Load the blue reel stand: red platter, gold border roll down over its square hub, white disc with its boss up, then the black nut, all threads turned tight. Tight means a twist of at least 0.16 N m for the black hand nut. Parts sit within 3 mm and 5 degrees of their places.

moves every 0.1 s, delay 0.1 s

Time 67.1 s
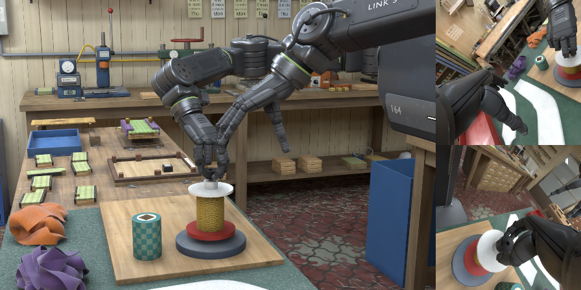C513 R499577512500600499567499426034t513515605i520563605m505563606r492534556l482533550e524525588 L517552460500600500600500498081t513510603i518411604m503410605r489410602l476412586e601493416

R501499500500511500500
R501500501500528500500t500505500i500501500m500499499
R501500502500546500500t501509498i500496499m500496498r500500499e507487534 Le498502501
R501499502500557500500t503521493i499489497m500490495r500500497l500500498
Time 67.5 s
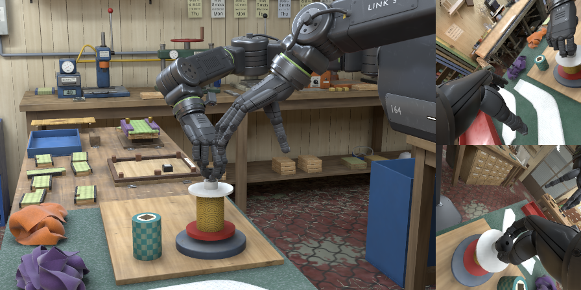C513 R499577512500600500542500409027t512520604i520561605m505560605r492534555l482533550e525523595 L517552459500600500600500498081t513510603i518411604m503410605r489410602l476412586e601493416

R502499502500561500500t505531487i498482495m500484494
R503499501499559500500t505529488l501500498
R504498501498555500500i498481495m499484494r500500498l501501498
R504499500499553500500t504527489i498482495m499485495r500500498e502484499
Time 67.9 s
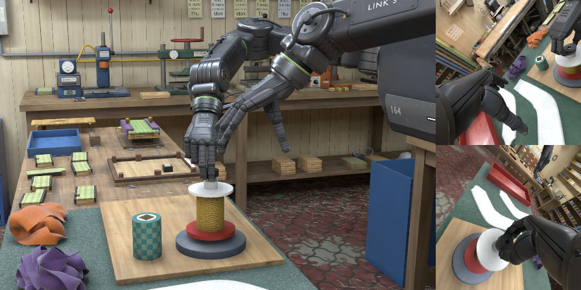C513 R499577513500600501470501405023t512523604i521560605m505558605r492534553l483533547e528511602 L517552460500600500600500498081t513510603i518411604m503410605r489410602l476412586e601493416

R504499500499556500500t504525490i498485496m499487495r500500498l500500498
R503498499499561501500t505521493i497487497m500489497r500500498l500500498
R502498499499564502500t505517495i498489498m500491497r500500498
R502499498500564502500t505514496i498490498m500492498r500500498l500500498e492489453
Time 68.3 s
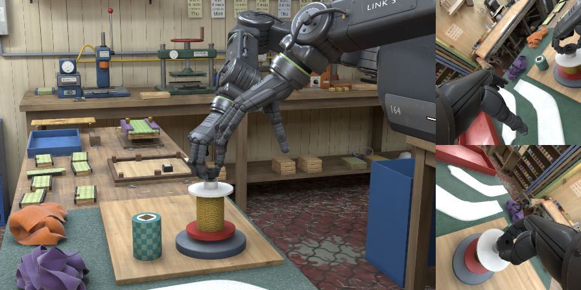C513 R500577513501600500414501449024t512522604i520560605m505558605r492534550l482534545e526511598 L517552460500600500600500498081t513510603i518411604m503410605r489410602l476412586e601493416

R502499498500564501500t504512497i499491498m500494498r500501498e497470438
R501499498501560501500t503511497i499493498m500495498l500501499e503462433
R501498499501545502500t503510498m500496499l500501499e507468444
R501498499501527502500t502507498i499496499m500497499e508477462
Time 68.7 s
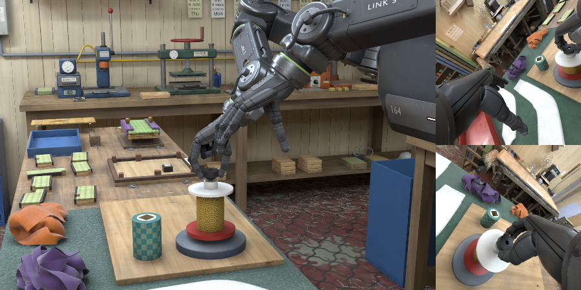C513 R500577513500600500402501519025t512521604i520559605m505558605r492534548l482534543e527500577 L517552460500600500600500498081t513510603i518411604m503410605r489410602l476412586e601493416

R500498500501507501500t501502500i500499500m500499500l500499500e507483482
R500498500500488500500t501500500i500501500m500501500
R500499500500466500500t501499500i500502500m500502500
R501499501500449500500t501499500i500503500m500502500e498507545
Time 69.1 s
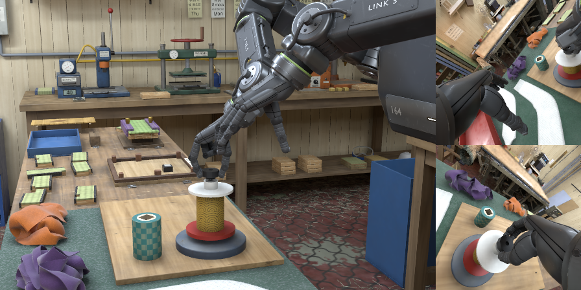C513 R500577512500600500401500510029t511519604i520561605m505559605r492535548l482534543e528496577 L517552459500600500600500498081t513510603i518411604m503410605r489410602l476412586e601493416

R501499502500440500500t501499500i500503500m500502500e498516555
R501499502500437500500t500494500i500505500m500505500r500500502l500500501
R500500502499437500500t500495500i500503500m500505500r500498503l500500503e503517546
R500500502499438500500i500501500m500503500r500499505
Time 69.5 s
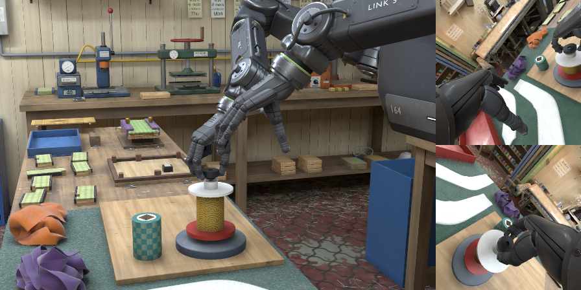C513 R500577512501600501421501438038t512514605i520565605m505564605r492534550l482533545e528500594 L517552460500600500600500498081t513510603i518411604m503410605r489410602l476412586e601493415

R500499501499444500500l501499504e501515521
R499498499498449501500e497532517
R499498499498450500500r500500502l500500503e494549514
R499499501499446499500l500500501
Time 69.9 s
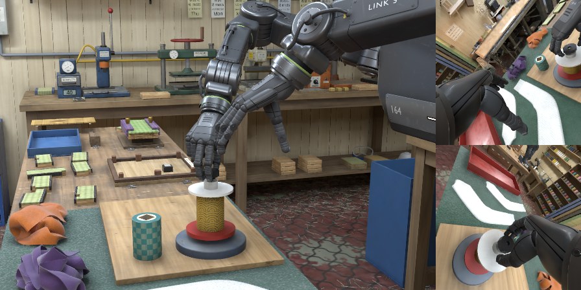C513 R499577512499600502477501403039t512513604i520565605m505565605r492533554l482533549e528510601 L517552459500600500600500498081t513510603i518411604m503410605r489410602l476412586e601493416

R500499501499441499500t501501500i500499500m500499500l500500501
R501499499498438499500r500500501l500500501
R502499498498442499500i499500500e490523460
R503499499499457499500t500508499i499496500m500496499r500501500
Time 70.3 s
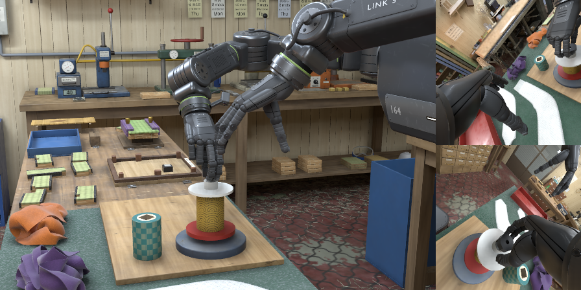C513 R499577513500600500548500412038t513514604i520564605m505564605r492533555l482533550e524523594 L517552460500600500600500498081t513510603i518411604m503410605r489410602l476412586e601493416

R503499499500476499500t501516497i499492499m500492498r500501498l501500498
R502499501500495500500t500501500i500499500m500499500r500500501l501500500
R501500501500514500500t500497501i501500500m500496501
R501500502500536500500t501509498i500496499m500497499r500500501e506491528
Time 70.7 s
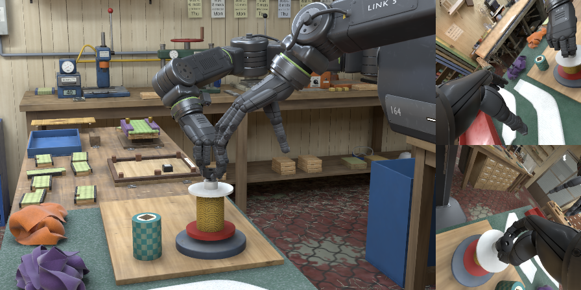C513 R499577512500600500560499420030t513518604i520562605m505561605r492533555l483533550e524524590 L517552460500600500600500498081t513510603i518411604m503410605r489410602l476412586e601493416

R501500501500553500500t502523493i499488497m500490496r500500498l500500498
R501499502500560500500t503532487i498484496m500486494
R502499501499561500500t504530488i498484496r500500497e509463520
R502498501499557500500i498482495m500485494l500500498
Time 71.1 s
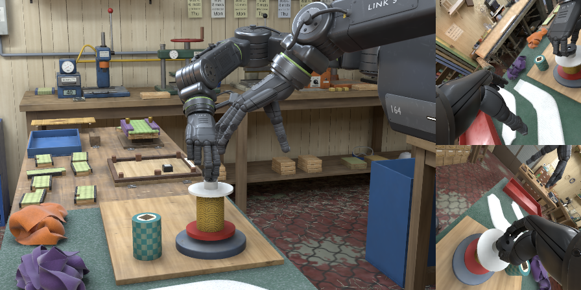C513 R499577513500600501496501400024t512522603i520560605m505558604r492533553l482533548e527516601 L517552460500600500600500498081t513510603i518411604m503410605r489410602l476412586e601493415

R503499501499553500500r500500498e505472502
R503499500499554500500t504528489i498483495m499486495r500500498l501500498e500497498
R502499500499559501500t504526490i498485496m499487495r500500498l501501498
R502498500499563501500t505523492i498487497m499489496r500500498
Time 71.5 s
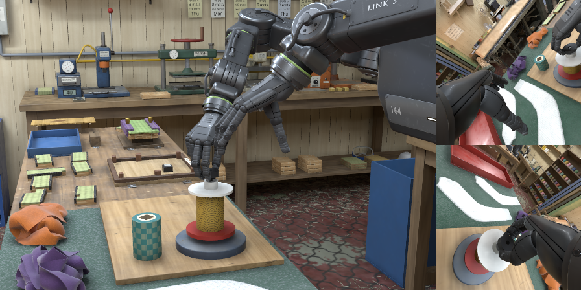C513 R500577513501600501433501426024t511522604i520560605m505558604r492533551l483533546e528510601 L517552459500600500600500498081t513510603i518411604m503410605r489410602l476412586e601493416

R501498499499564502500t505520493i498488497m500490497r499500498l500500498e491497461
R502499499500564501500t503519494i498489497m500491497r499501498l499500498e493483446
R501499499501564501500t503518495i498489498m500492498e500465432
R501498499501553501500t503517495i499490498m500493498r500501499l500501499e505465438
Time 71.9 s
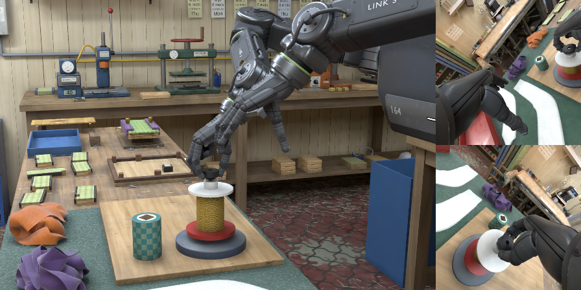C513 R500577513501600499400501496025t512521604i520560605m505558604r491534548l482534543e525505585 L517551460500600500600500498081t513510603i518411604m503410605r489410602l476412586e601493416

R501498500502537501500t503516496i499491498m500494498e508472452
R500499501501516501500t502508498i500497499m500497499e507481473
R500499501501498501500t501500500i500501500m500500499l500499500
R500499501501477500500t501500500i500502500m500501500e502493513
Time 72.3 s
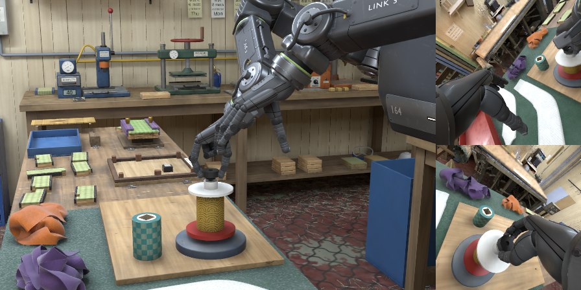C513 R500577512499600500403500525027t512519604i520560605m505558605r492534548l482534543e528497574 L517552459500600500600500498081t513510603i518411604m503410605r489410602l476412586e601493416

R500499501501457500500t501499500i500502500m500502500
R501499502500443500500t500499500i500503500m500502500e498513553
R501499502500437500500t500497500i500504500m500504500
R501499502500436500500t500494500i500504500m500506500r500499504l500500503e501522553
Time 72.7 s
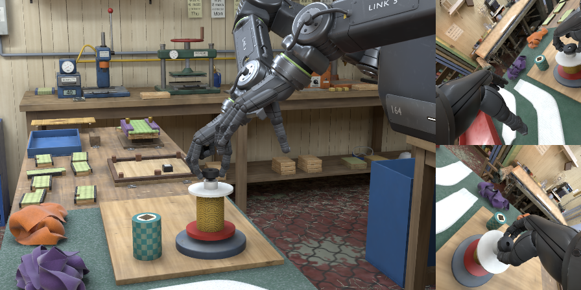C513 R500577512500600501407500464032t512517604i520563605m505561605r492534548l482533543e528499588 L517552459500600500600500498081t513510603i518411604m503410605r489410602l476412586e601493416

R501500502500437500500t500496500i500502500m500504500r500499503l501499503
R500500502499441499500l501500505
R498498500498447500500r500501503e500520518
R498497499498451501500r500500504l500500502e495542515
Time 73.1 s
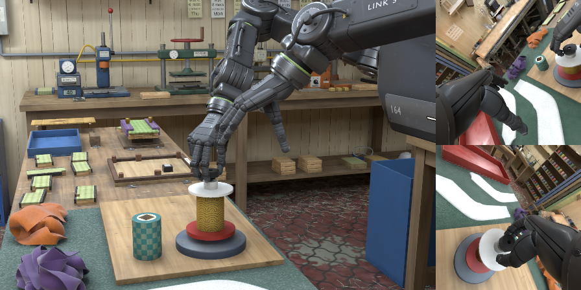C513 R500577513500600502456502410039t512514604i520565605m505565605r492534552l482533548e529503599 L517552460500600500600500498081t513510603i518411604m503410605r489410602l476412586e601493416

R499498500498448500500r500501503l500500502
R500499501499443499500t500501500i500499500r500500502
R501499500498439498500t501504500m500499500
R502499499498438499500t500501500m501500500
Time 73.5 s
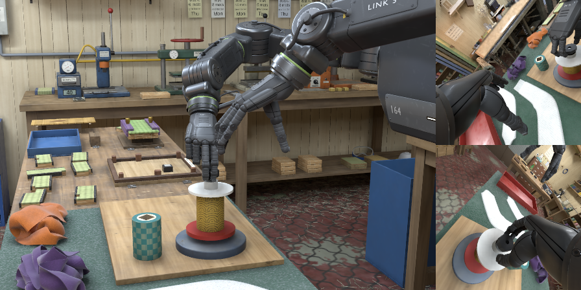C513 R499577513499600501522501402038t512514604i520565605m505565605r492534555l482533550e526520599 L517552460500600500600500498081t513510603i518411604m503410605r489410602l476412586e601493416

R503499498498449499500t500502500e491517461
R503499499499465499500t501513498i499493499m500494499r500500499l500500499
R502499500500482499500t502524494i499488498m499489498r500500497l500500498
Rt500499501i500499501m500498501r500500501l500500501
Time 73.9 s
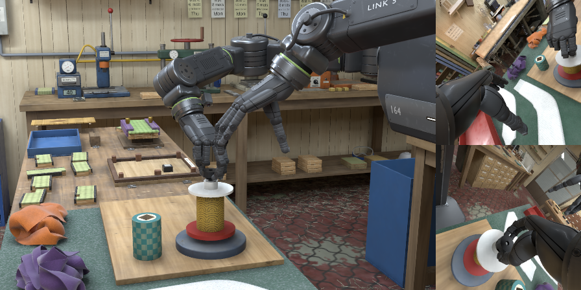C513 R499577512500600499566499425027t513521604i520560605m505560604r492534554l482533549e524525588 L517552459500600500600500498081t513510603i518411604m503410605r489410602l476412586e601493416

Rt500495501i500502501l500500501
Rt499494500m501502501r500500502
Rt500496500
Rt500502500i500497500m500499500
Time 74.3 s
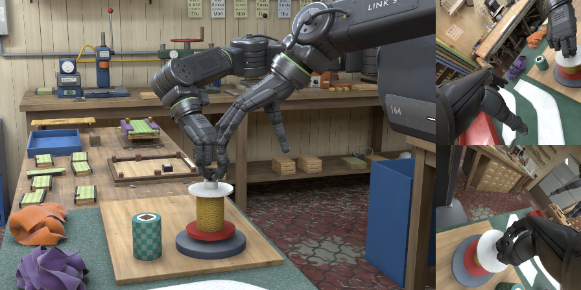C513 R499577512501600499567499426034t513516604i520562606m506562605r492534556l482533550e524525588 L517552460500600500600500498081t513510603i518411604m503410605r489410602l476412586e601493416

R501499500500505500500t500502500i500498500
R502499500500511500500t501513498i500493499m499494499r500500499l500500499
R501500501500528501500t502523493i499489497m499489496r500500497l501500498
R501500501500545501500t504533487i498482495m499484494e507487534 Le498500501
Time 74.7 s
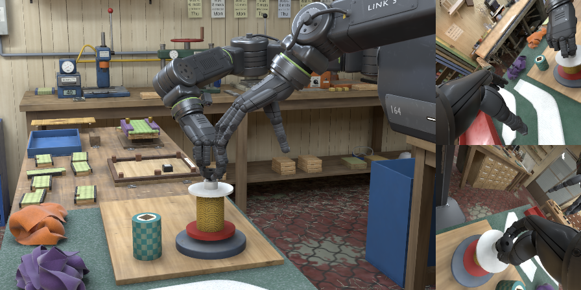C513 R499577512500600500556500417026t512520604i520559605m505558605r492534554l482533549e524524591 L517552459500600500600500498081t513510603i518411604m503410605r489410602l476412586e601493416

R502499502500557500500l501500498
R502499501500561500500i498482494m500486495r500500498l500500498
R502499501499559500500t504529488m500487495r500500498e509459514
R503499501499555500500t504525491i498485496m500489496r500500498l500500498e506465503
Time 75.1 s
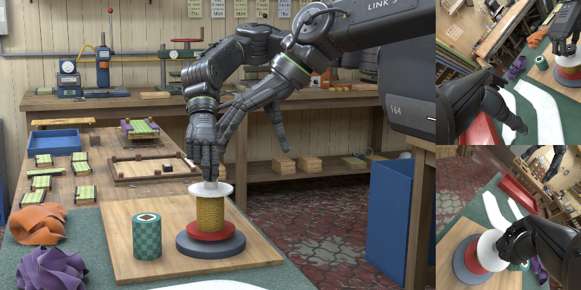C513 R499577512500600501486501401023t512522604i521559605m505557604r492534552l482533547e527514602 L517552460500600500600500498081t513510603i518411604m503410605r489410602l476412586e601493416

R503500501499553500500t504521493i497488497m500491497r500500498e502485499
R503500500499556500500t504516495i498490498m501493498r500500498l500501498
R502499500499561501500t505513497i498492498m501494499r500500498
R501499500499564502500t504511498m501495499r500501498l500501498e491503467
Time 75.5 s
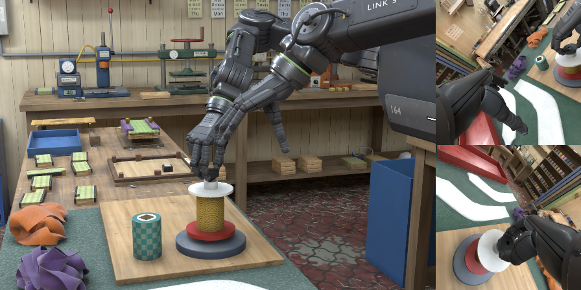C513 R500577513501600500426501433025t511522604i520560606m505559605r492534549l482534544e527510600 L517552460500600500600500498081t513510603i518411604m503410605r489410602l476412586e601493416

R501500499500564502500t504509498i498493498e491495455
R502500499500564501500i499492498l500501499e496478440
R502500499501559501500t503512497r499501499e502467435
R501499500501545501500t503517496i499490498m500493498e506470446
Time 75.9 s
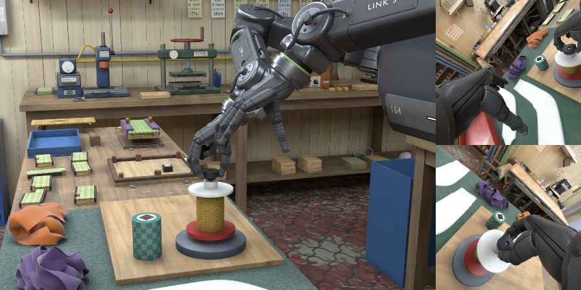C513 R500577512501600499400501505025t512521604i520559605m505558605r492535548l482535543e526504582 L517552460500600500600500498081t513510603i518411604m503410605r489410602l476412586e601493416

R501499500502527501500t502512497i499493498m500495498e507478463
R501499500501507501500t501503500i499498500m500499500r501500500e507483481
R500499501501488500500t501499500i500501500m500501500
R500499501501466500500t501498500i500502500m500501500e502493522
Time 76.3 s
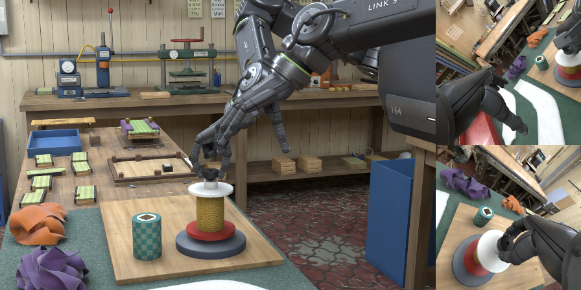C513 R500577512500600500402500522027t511520604i520560605m505559605r492535548l482535543e528497574 L517552459500600500600500498081t513510603i518411604m503410605r489410602l476412586e601493416

R500500501501449500500t501498500i500502500m500502500e499504542
R501500501500440500500t500498500i500503500m500502500e498516555
R501499502500437500500t500495500i500504500m500505500r499499501l500499502
R500499503499437500500i500503500m500504500l500499503e503518547
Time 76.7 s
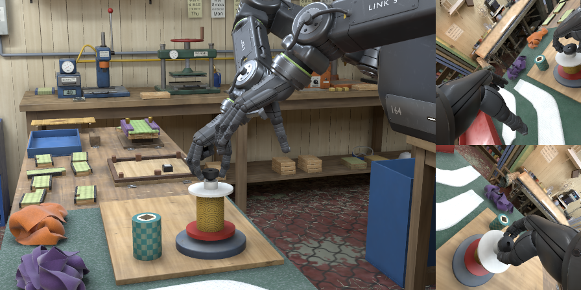C513 R500577512500600501411501455033t512517604i520563605m505562605r492535548l482535543e528500590 L517552459500600500600500498081t513510603i518411604m503410605r489410602l476412586e601493416

R500499502499439500500r499499505
R500499501499444500500l500499504e501516521
R498498499498449501500e497532517
R498499499498450500500r500500502l501499503e494549514
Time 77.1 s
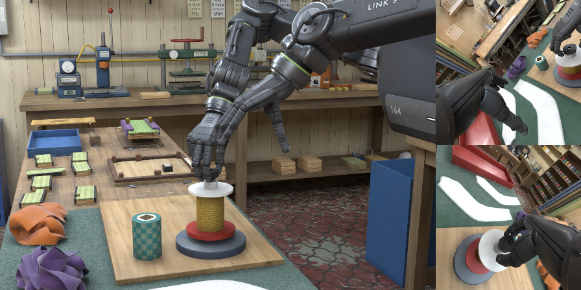C513 R500577512500600501462501407039t512513604i520565605m505565605r491534552l482533548e528506600 L517552460500600500600500498081t513510603i518411604m503410605r489410602l476412586e601493416

R499499501499446499500r500500502
R500499501499441499500t500501500i500499500m500499500
R502499500499438499500r500500502l500500501
R503499499498442499500t500502500e490522461
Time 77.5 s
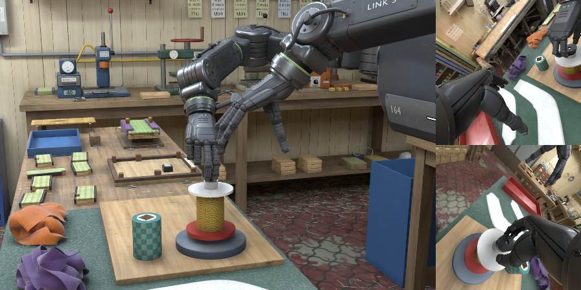C513 R499577513499600501531501405038t512514604i520564605m505564605r492534555l482533549e525522597 L517552460500600500600500498081t513510603i518411604m503410605r489410602l476412586e601493416

R503499499499457499500t501511498i499495499m500495499r500501500l500501500
R502499499499476499500t502520496i499490499m500491498r500500497l500500498
R502499500500495499500t500502500i500497500m500497500r500500501l501500500
R502499501501514500500t500499500r500500501l500500501
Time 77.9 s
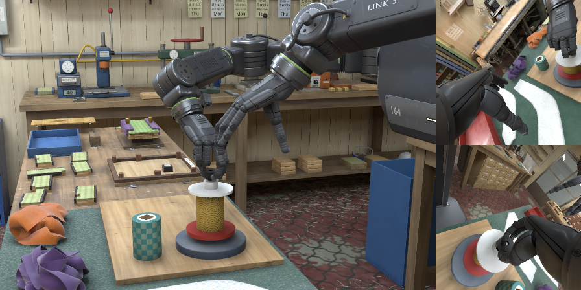C513 R499577512501600499564499424027t513520604i520560605m505560605r492534554l482533549e524525589 L517552459500600500600500498081t513510603i518411604m503410605r489410602l476412586e601493416

R502500501501536500500t501513497i499494499m500495499r500500501l501500500
R501500501501553500500t503526491i499488497m500489496r500500497l500500498e509483537
R501499501500560500500t504532487i498485495m499486494
R502499501499561501500t505530488l500500498
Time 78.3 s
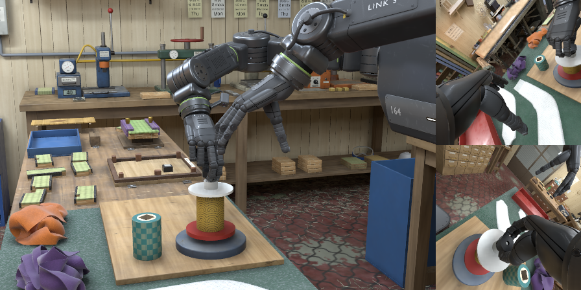C513 R499577512500600501515501401024t512522603i520560605m505559604r492534553l482533548e526519600 L517551460500600500600500498081t513510603i518411604m503410605r489410602l476412586e601493416

R502499501499557501500t505530488i498483495m499485495r500500498l501500498
R503499500498553500500r500500498e504475501
R503499500499554499500t504528488m500486495r500500498l501501498
R502499500499559500500t504526490i498485496m500488496r500500498l500500498
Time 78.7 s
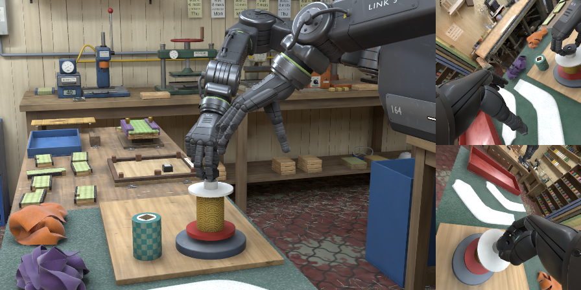C513 R500577513501600501448501415024t511523604i521560605m504558605r492534551l483533546e528509602 L517552460500600500600500498081t513510603i518411604m503410605r489410602l476412586e601493416

R502499499499563501500t505522493i498488497m501490497r500500498l500500498
R501499499499564502500t505519494i498489497m501491497r500501498l500500498
R501499499500564501500t504516496i498490498m501493498e493490449
R501499499500564501500t504515496i498491498m500494498r500501499l500501499e499472435
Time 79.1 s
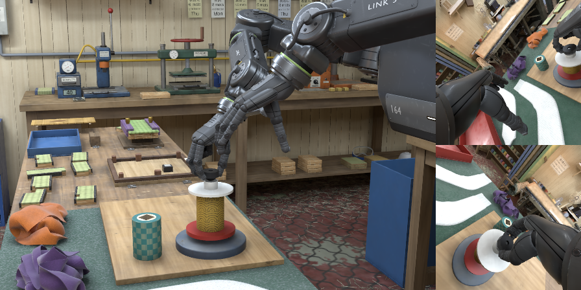C513 R500577513501600499403501477025t512522604i521559605m505558605r492534548l482533544e525509591 L517552460500600500600500498081t513510603i518411604m503410605r489410602l476412586e601493416

R501499499501553501500t504515496i498492498r500501499e505465438
R501499499501537501500t503514497i498493499m500495499e507473453
R501499500501516501500t502506499i500497500m500498500e507481473
R500499501501499500500t501500500i501500500m501500500r500499501l500499500
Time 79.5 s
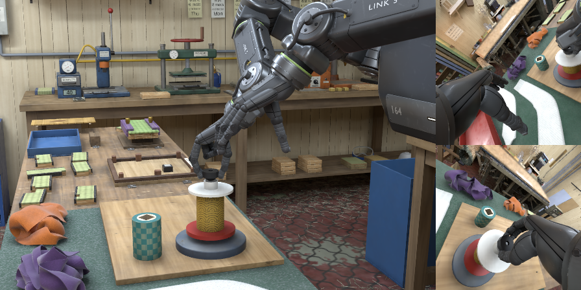C513 R500577512499600499404500526026t511521604i520560605m505559605r492535548l482534543e527498574 L517552459500600500600500498081t513510603i518411604m503410605r489410602l476412586e601493416

R500499501501477500500t501499500i501501500m500501500e502493512
R500500501501457500500t501499500i500502500m500502500
R501500501501443500500t500499500i500503500m500502500e499508549
R501499502500437500500t500497500i500504500m500503500e500517556
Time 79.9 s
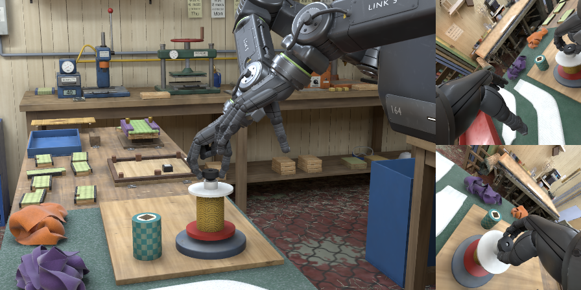C513 R500577512500600500401500483030t513518604i521562605m505561605r492534549l482533543e528497583 L517552459500600500600500498081t513510603i518411604m503410605r489410602l476412586e601493416

R501499502500437500500t500494500i500504500m500505500r500500502l500500501e501522551
R501499503500438499500i499502500m500503500r500501504l500500503e503517540
R500500502499441499500t500497500m500502500r500500504l500500504
R499498500498447500500e500521519
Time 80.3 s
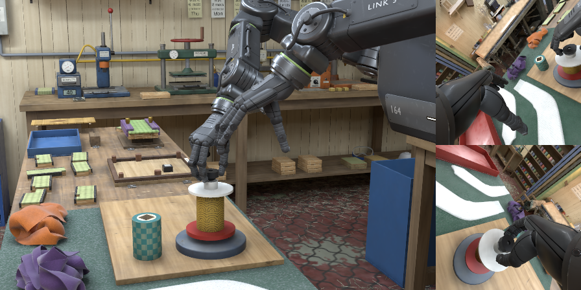C513 R500578513501600502442502419039t512513604i520565605m505565605r492534552l482533546e528503598 L517552460500600500600500498081t513510603i518411604m503410605r489410602l476412586e601493416

R498498498498451501500l501500504e496540515
R499499499499448500500t500501500r500500502
R500499501499443499500t500502500i500499500m500499500r500500503
R501499501498439498500r500500502l500500501
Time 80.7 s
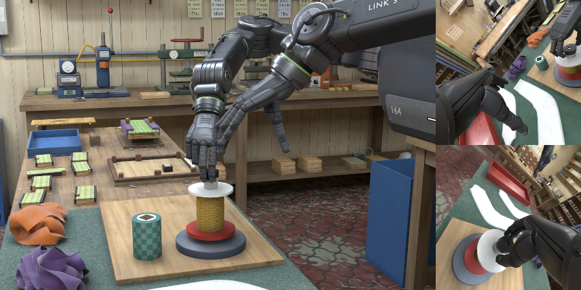C513 R499577513499600502503502400039t512514604i520565605m505565605r492534554l483533550e527517601 L517552460500600500600500498081t513510603i518411604m503410605r489410602l476412586e601493416

R502499499498438498500i500498500m500498500
R502499498498449499500t500503500e492517462
R502499498499465499500t501511498i500494499m500495498r499500499l500500499
R502499500500482499500t500501500i500499500m500499500r499500500l500500501
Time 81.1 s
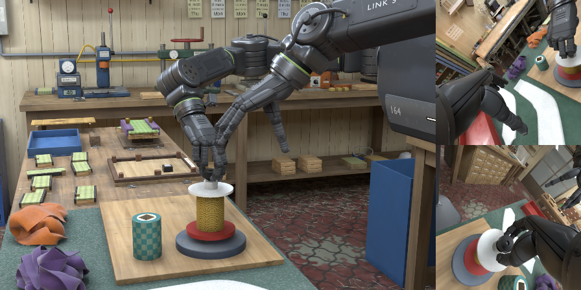C513 R499577512500600499563499422032t513518604i520562605m505562605r492534555l482533550e524525590 L517552459500600500600500498081t513510603i518411604m503410605r489410602l476412586e601493416

Rt500499500l500500501
Rt500497501r500500501l500500501
hold
R501499500
hold
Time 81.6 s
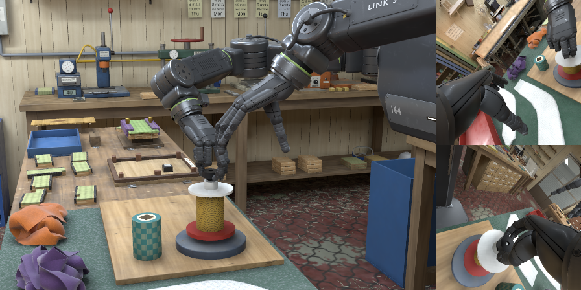C513 R499577512501600499567499426033t513516605i520562605m505562605r491534556l482533551e524525588 L517552460500600500600500498081t513510603i518411604m503410605r489410602l476412586e601493416

hold
hold
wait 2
R501499500500506501500t500506500i500495500m500495500
R501499500500514501500
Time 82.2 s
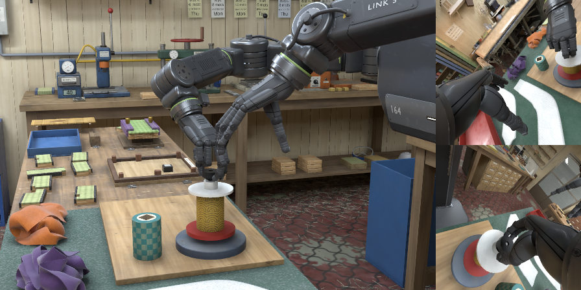C513 R499577512501600500567499426033t513516605i520562605m505562605r491534556l482533551e524525588 L517552460500600500600500498081t513510603i518411604m503410605r489410602l476412586e601493416

R501499501500532500500t500503500i500499500m500499500l500500499
R501499502500548500500t501514496i499494498m500495498r500500499l500500498e507485535 Le498501501
R502499502500558500500t503525492i499489497m500490496r500500497
R502499502499561500500t504525491i498487497m500489496l501500498
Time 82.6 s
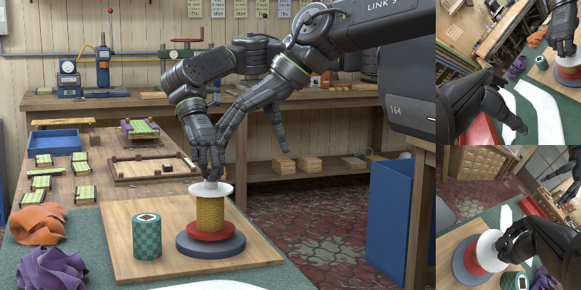C513 R499577512500600501530501404026t511521604i520560605m505558605r491534555l482533549e526520599 L517552460500600500600500498081t513510603i518411604m503410605r489410602l476412586e601493416

R503498501499558500500t505524492i498485496m499489496l501501498
R504499501498554500500t505522492m499489496r500500498e505470502
R504499500499553500500t505521493i498486496r500500498l501500498e501486496
R503499500499557500500t505519494i499489497m500491497r500500498l500500498
